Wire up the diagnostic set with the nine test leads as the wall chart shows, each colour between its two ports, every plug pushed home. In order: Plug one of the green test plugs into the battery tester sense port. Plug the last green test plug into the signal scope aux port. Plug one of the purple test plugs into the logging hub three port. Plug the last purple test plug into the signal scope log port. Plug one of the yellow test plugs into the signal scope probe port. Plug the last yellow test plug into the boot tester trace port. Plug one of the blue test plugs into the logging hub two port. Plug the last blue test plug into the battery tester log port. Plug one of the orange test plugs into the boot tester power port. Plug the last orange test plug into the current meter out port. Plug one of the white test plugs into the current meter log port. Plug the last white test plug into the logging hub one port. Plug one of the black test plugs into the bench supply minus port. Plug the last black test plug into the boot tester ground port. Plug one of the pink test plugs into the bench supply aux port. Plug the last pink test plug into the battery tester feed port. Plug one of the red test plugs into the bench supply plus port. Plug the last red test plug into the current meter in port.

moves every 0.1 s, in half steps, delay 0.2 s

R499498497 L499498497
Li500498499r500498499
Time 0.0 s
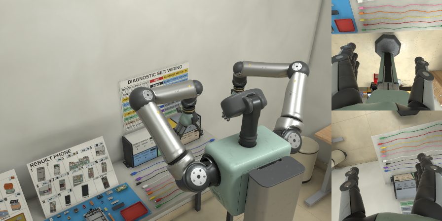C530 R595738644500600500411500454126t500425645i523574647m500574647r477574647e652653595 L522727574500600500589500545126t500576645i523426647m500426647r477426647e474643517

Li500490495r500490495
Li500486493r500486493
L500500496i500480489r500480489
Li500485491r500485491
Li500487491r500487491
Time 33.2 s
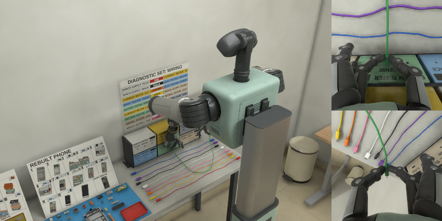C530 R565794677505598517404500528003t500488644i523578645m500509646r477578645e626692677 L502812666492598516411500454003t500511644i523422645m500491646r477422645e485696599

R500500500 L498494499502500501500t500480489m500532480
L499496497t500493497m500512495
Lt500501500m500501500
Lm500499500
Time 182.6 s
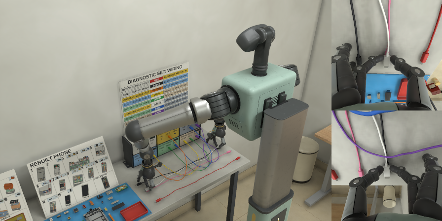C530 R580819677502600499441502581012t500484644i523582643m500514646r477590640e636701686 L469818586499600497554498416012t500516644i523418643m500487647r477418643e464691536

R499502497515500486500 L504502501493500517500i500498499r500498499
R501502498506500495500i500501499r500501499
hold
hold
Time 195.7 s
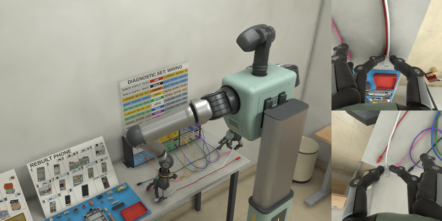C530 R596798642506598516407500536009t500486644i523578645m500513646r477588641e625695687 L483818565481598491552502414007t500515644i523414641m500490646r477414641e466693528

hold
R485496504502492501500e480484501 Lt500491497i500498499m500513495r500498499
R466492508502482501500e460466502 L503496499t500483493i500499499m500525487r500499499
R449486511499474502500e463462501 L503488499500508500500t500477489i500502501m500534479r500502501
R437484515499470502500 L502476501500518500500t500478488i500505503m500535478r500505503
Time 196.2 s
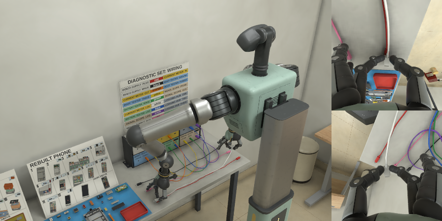C530 R593797643505598517405499532009t500486644i523578645m500513646r477588641e623694687 L483818565481598491552502414008t500515644i523414641m500489647r477413641e466693528

R431482516501466503500 L505466503500526500500t500477488i500506503r500507503e494476491
R431482516501466503500 L509462508500534500500i500506503r500506503
R428482517499466504500 L508462517500536500500
R430482518499466504500 L505470521498536499500
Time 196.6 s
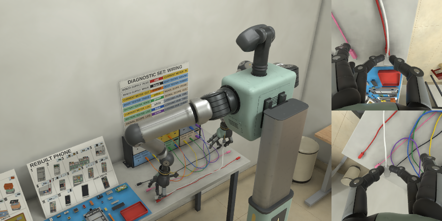C530 R576794647499598517400498506009t500486644i523578645m500513646r477588641e614686686 L484812566480598495534502406008t500514644i523419643m500488647r477420644e465688526

R427482515498466503500 L505474525498536499500
R427482515499466502500e480488494 L505474525500536500500i500502501r500502501
R427480518501466503500 L505474525500536500500
R428482517501466503500 L506476526498536499500
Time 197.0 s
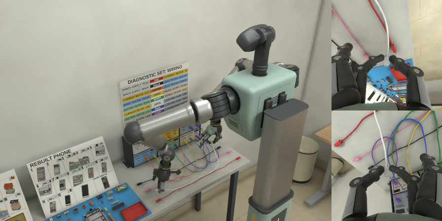C530 R562791650493599516402496483009t500486644i523578645m500513646r477588641e611683686 L484806571480598499510501401009t500514644i523421644m500488647r477421644e464686525

R423480518499466504500 L505476528498536499500
R419478520499466504500 L505476528500536500500
R415478522501468503500 L505474528500536500500
R413480521501472503500e457482478 L506474526498536499500
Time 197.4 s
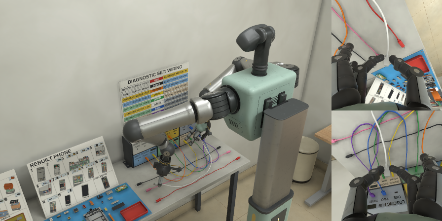C530 R542786655486598513411493455009t500486644i523578645m500513646r477588641e604678683 L485801578481598505479501402009t500514644i523422645m500488647r477422645e464683525

R419486523501478503500e458486476 L505476528498536499500
R428496528501482503500e459494475 L505476528500536500500
R446508529501490503500 L507474529500536500500e493484510
R465516530499496502500 L507472529498536499500
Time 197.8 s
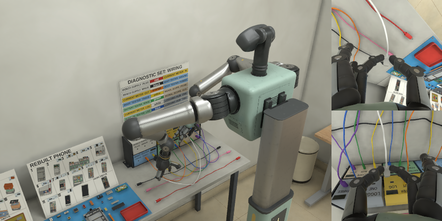C530 R525784659483598510420493441009t500486644i523578645m500513646r477588641e597676679 L486796583483598508456500410009t500514644i523422645m500488647r477422645e463681526

R479524527499498502500 L506470533498536499500
R486526524 L506470533498536499500
R489518519 L505468535500534500500
R494512513 L506468533500528500500
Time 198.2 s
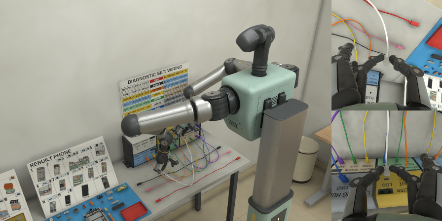C530 R517789666482598509422492438009t500486644i523578645m500513646r477588641e591679675 L487789591487598512430500429009t500514644i523422645m500488647r477422645e462678528

R498506506 L506472531500522500500
R502502501 L505478525500518500500
L504488512t500478489m500537477
L503494502500502500500
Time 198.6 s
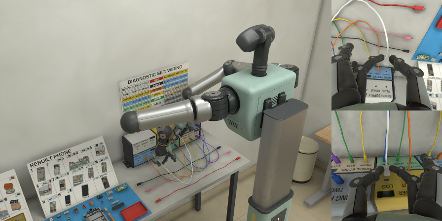C530 R515791668482598509422492438009t500486644i523578645m500513646r477588641e590680674 L487784597490598515419500442009t500514644i523422645m500488647r477422645e462676531

hold
L503498499
Rt500523489m500461473
R499496504497504501500t500525487m500458470
R499496509496506499500t500526486m500458469
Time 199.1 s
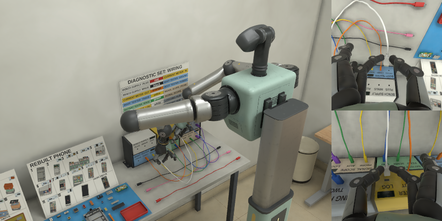C530 R515791668482598510422492438009t500486644i523578645m500513646r477588641e590680674 L487783598490598515417500444009t500514644i523422645m500488647r477422645e461676532

R499496509496506499500
R494498508
R494498508
R497498508
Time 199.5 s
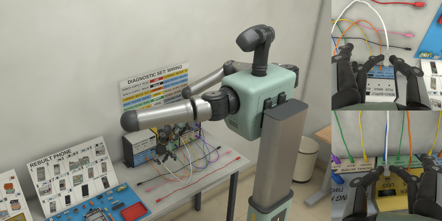C530 R514791670483598508420491441009t500486644i523578645m500512646r477588641e590681674 L487783598490598515417500444009t500514644i523422645m500488647r477422645e461676532

R500498507
R501498506
R501498506
hold
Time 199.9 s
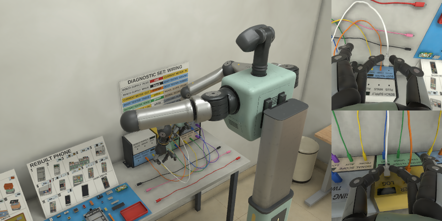C530 R513791671483598507420490441009t500486644i523578645m500512646r477588641e589681673 L487783598490598515417500444009t500514644i523422645m500488647r477422645e461676532

hold
R499498504
R497496505500498500500
R497496508500496500500 Lm500537476
R497498508
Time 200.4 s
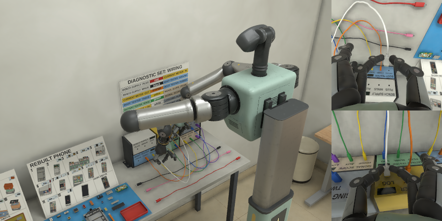C530 R513791672483598507420490441009t500485644i523578645m500512646r477588641e589681672 L487783598490598515417500444009t500514644i523422645m500488647r477422645e461676532

R494498508502498501500
R493498510502496501500
R491496513
R489496512501498503500
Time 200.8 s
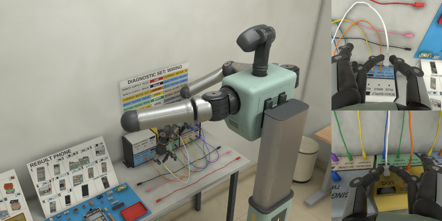C530 R513791672483598507421491439009t500485644i523578645m500512646r477588641e588681672 L488783598490598515417500444009t500514644i523422645m500488647r477422645e461676532

R489498512
R489498512502498504500
hold
Rt500528484m500460472
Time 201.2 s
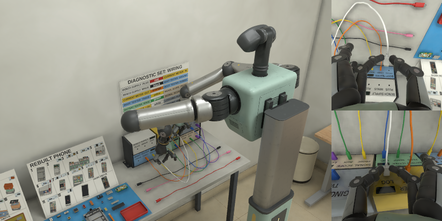C530 R512791672483598506423491438009t500485644i523578645m500512645r477588641e588681672 L488783598490598515417500444009t500514644i523422645m500488647r477422645e461676532

hold
hold
hold
hold
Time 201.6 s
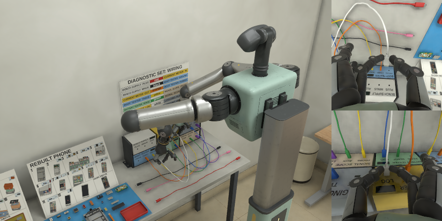C530 R512791673483598506423490437009t500486644i523578645m500512646r477588641e588681672 L488783598490598515417500444009t500514644i523422645m500488647r477422645e461676532

R499496502t500526485m500460473
R504498498t500520490m500469482r500501499
R504498498t500507497m500488495r500501500
R504498498500498500500t500499500m500499500
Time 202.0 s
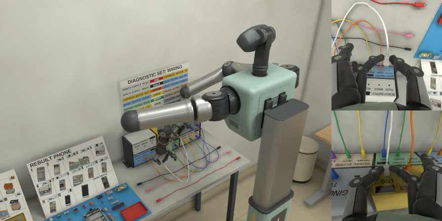C530 R512791673482598507423490437009t500486644i523578645m500512646r477588641e588681672 L488783598490598515417500444009t500514644i523422645m500488647r477422645e461676532

Rm500501500r500501499
Rt500499500
hold
Rt500498500m500502499
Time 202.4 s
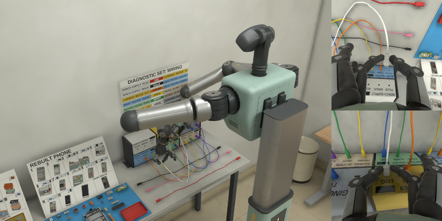C530 R512791673482598507423490437013t500484644i523578645m500515647r477587641e589681673 L487783598490598515417500444009t500514644i523422645m500488647r477422645e461676532

Rt500497500 Lm500538475
Rm500503499
Ri500505498m500503500r500503498
Ri500514492r500509494
Rt500499501i500517491m500502501r500511492
R504496498t500498501i500516490r500510492
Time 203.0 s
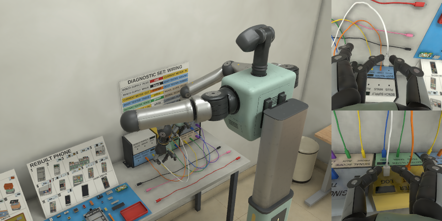C530 R512791673482598507423490437019t500480644i523580644m500518645r477589640e589681673 L487783598490598515417500444009t500514644i523422645m500488647r477422645e461676532

R506486495i500512491
R511474488i500505495
R520462475i500504497
R530452463t500501500i500505495m500499500r500506495
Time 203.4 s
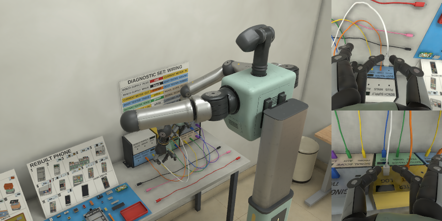C530 R513788672482598507423490437023t500479645i523597634m500519646r477596634e590679674 L487783598490598515417500444009t500514644i523422645m500488647r477422645e461676532

R543450452500502500500t500502499m500497499e520466521
R555458448501506498500t500509497i500503498m500487495r500503497e521470519 L505498503
R575482454502512497500t500501500i500504496m500499500r500503497e533490523 L516498518500502500500
R591506465501518496500t500506498i500503498m500491497r500500499e539506524 L529496539
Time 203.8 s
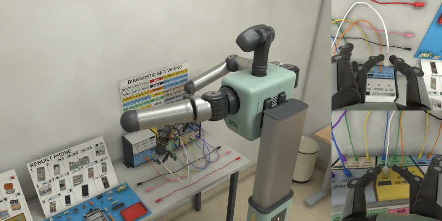C530 R519779663482598507423490437020t500480644i523598633m500518646r477601631e594674678 L487783598490598515417500444009t500514644i523422645m500488647r477422645e461676532

R598516473501522496500t500498502i500503497m500505503r500502498e540514523 L547494563501502498500
R602520475501522496500t500498501e538518519 L557494580t500479490
R599518475502522497500e535514516 L561494585503504499500
R602520475502524497500e534518514 L564494584504504498500
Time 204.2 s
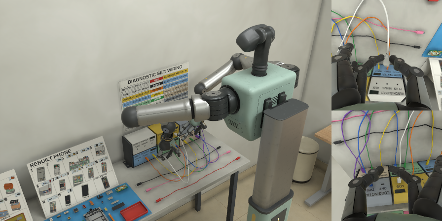C530 R539780655486598510414493449012t500483644i523601630m500513645r477601630e602674683 L495783609491598516417501445009t500514644i523422645m500488647r477422645e461677543

R598518473502524497500e531518511 L560494579
R601518472503524495500 L561494580502502497500
R600520474502524494500 L562494583504504498500e536508592
R597526474501522496500 L562494583e540506590
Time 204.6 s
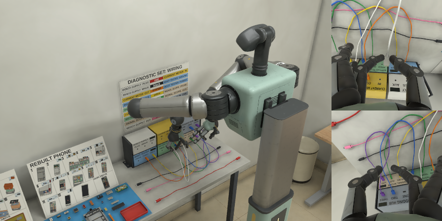C530 R563785649491598515406496467017t500481645i523602629m500517647r477602629e612678687 L509782630494598518415504447009t500515644i523422645m500488647r477422645e467680570

R590530479502518497500 L561492585503502499500e545504586
R578532481502514497500 L561494585504504498500e550504580
R560530483501510498500 L560494582
R541522487500506500500 L559494581503502499500
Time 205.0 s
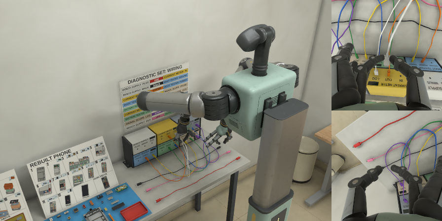C530 R583791645496599517402499481017t500481645i523602629m500517647r477602629e618685688 L523781649495598519414506449009t500515644i523422645m500488647r477422645e476681589

R522512493501504498500 L553500582
R508502496 L544506581501502498500
R501498498500500500500 L524514565
L501522549503500499500
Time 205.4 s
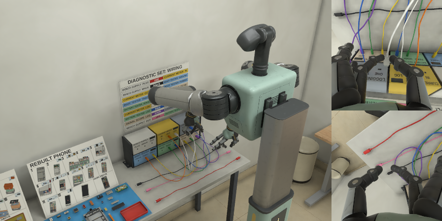C530 R589795643497598517401500485017t500481645i523602629m500517647r477602629e620688688 L533781665496598520414507450009t500515644i523422645m500488647r477422645e486682601

L487526533
L483524525
L485520519
L489514512m500538474
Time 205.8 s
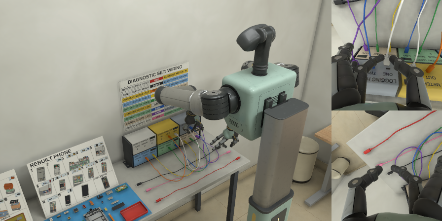C530 R589795644497598517401500485017t500481645i523602629m500517647r477602629e621688688 L533787676497598520414507450009t500515644i523422645m500488647r477422645e494685607

L494508505
hold
hold
hold
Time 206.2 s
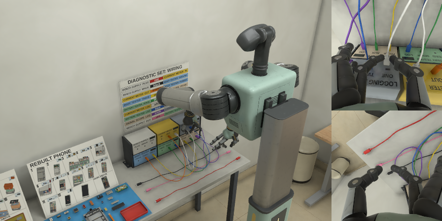C530 R589794643497598517401500485017t500481645i523602629m500517647r477602629e621688688 L531790678497598521414508450009t500515644i523422645m500488647r477422645e496687608

hold
hold
R498498496 L498498496
hold
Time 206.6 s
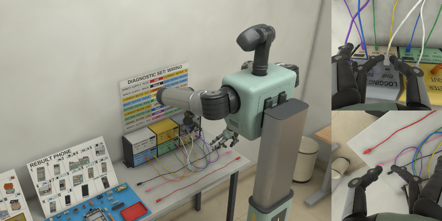C530 R589794643497598517401500485017t500481645i523602629m500517647r477602629e621688688 L531790678497598521414508450009t500515644i523422645m500488647r477422645e496687608

hold
hold
L497498501502498501500t500474487m500543468
L495498504502496501500t500473486m500544467
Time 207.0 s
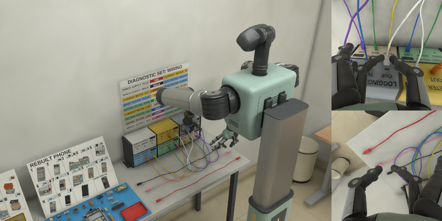C530 R588794643497598517401500485017t500481645i523602629m500517647r477602629e620688688 L531790678497598521414508450009t500515644i523422645m500488647r477422645e496687607

L494498505500496500500m500544466
L493498507
L493498507
L495498507
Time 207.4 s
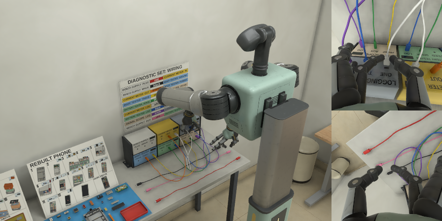C530 R588794643497598517401500485017t500481645i523602629m500517647r477602629e620688688 L530790680496598521415508448009t500515644i523422645m500488647r477422645e496688608

L497498505e507496507
L498498503e507494507
L496496502
L497496501502500501500
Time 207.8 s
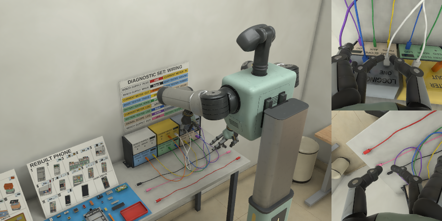C530 R588794643497598517401500485017t500481645i523602629m500517647r477602629e620688688 L529790681496598521415507448009t500515644i523422645m500488647r477422645e497687609

L497498501
hold
hold
hold
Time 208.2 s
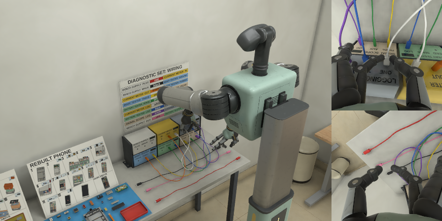C530 R588794643497598517401500485017t500481645i523602629m500517647r477602629e620688688 L528790681496598521415507448009t500515644i523422645m500488647r477422645e497686609

hold
L498498503
L497498505
L497498505500502500500
L495496507
L496496509502502501500
L495496511
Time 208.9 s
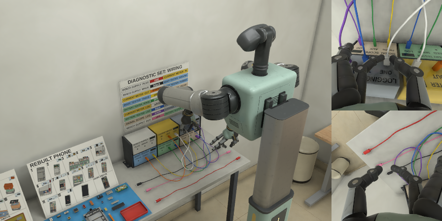C530 R588794643497598517401500485017t500481645i523602629m500517647r477602629e620688688 L528790681496598521414507449009t500515644i523422645m500488647r477422645e498687609

L494498513
L493498514502502501500
L493496514
R500500500 L493496517
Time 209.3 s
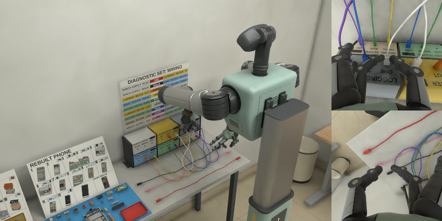C530 R588794643497598517401500485017t500481645i523602629m500517647r477602629e620688688 L528790682496598521414507450009t500515644i523422645m500488647r477422645e498686610

hold
Lt500472484m500543470
hold
hold
